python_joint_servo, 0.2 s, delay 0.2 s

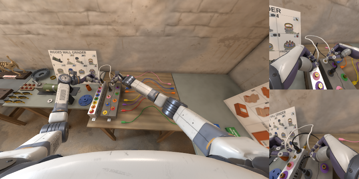R joints 50 -1 -63 57 30 -25 78, 661 190 104, 5 79 -61, 100 -4 3, 0, tips 17 36 125, 16 53 126, 6 45 63, -10 42 56, -22 42 51. L joints 27 26 5 70 74 -69 -5, 636 296 123, 2 -76 -65, -100 3 -6, 0, tips 18 -37 125, 16 -54 126, 6 -45 63, -10 -42 56, -22 -42 51. Torso joints 811. Base. Head 0 52. Camera 119 -3 657, 62 0 -78, 0 -100 0
right.servo_j([0.865, -0.016, -1.108, 0.998, 0.520, -0.445, 1.366])
right.gripper.move(0.000)
right.move_thumb(0.017, 0.036, 0.125)
right.move_index(0.016, 0.053, 0.126)
right.move_middle(0.006, 0.045, 0.063)
right.move_ring(-0.010, 0.042, 0.056)
right.move_little(-0.022, 0.042, 0.051)
left.servo_j([0.474, 0.457, 0.091, 1.215, 1.295, -1.212, -0.082])
left.gripper.move(0.000)
left.move_thumb(0.018, -0.037, 0.125)
left.move_index(0.016, -0.054, 0.126)
left.move_middle(0.006, -0.045, 0.063)
left.move_ring(-0.010, -0.042, 0.056)
left.move_little(-0.022, -0.042, 0.051)
torso.move(0.811)
base.move(0.000, 0.000, 0.000)
head.move(0.000, 0.901)

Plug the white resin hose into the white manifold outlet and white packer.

right.servo_j([0.879, -0.044, -1.135, 0.908, 0.568, -0.411, 1.330])
right.move_thumb(0.016, 0.048, 0.121)
right.move_index(0.018, 0.041, 0.121)
right.move_little(-0.021, 0.042, 0.051)
left.servo_j([0.488, 0.446, 0.080, 1.144, 1.290, -1.203, -0.128])
left.move_thumb(0.016, -0.050, 0.121)
left.move_index(0.018, -0.042, 0.122)
left.move_middle(0.006, -0.044, 0.063)
left.move_little(-0.021, -0.041, 0.051)
torso.move(0.810)
head.move(-0.002, 0.900)
